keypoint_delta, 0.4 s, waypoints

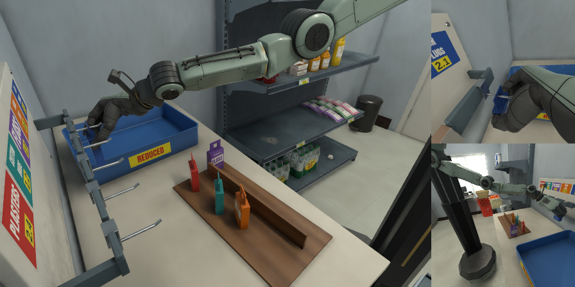R -326 329 543, -58 71 -39, -56 0 83, 53, tips 19 20 149, 27 92 150, 5 93 150, -16 87 146. Camera 552, 0 54 84, 100 1 0

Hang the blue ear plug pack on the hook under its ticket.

R500500499502499497497499505t500497500i500501500m500501500r500502500
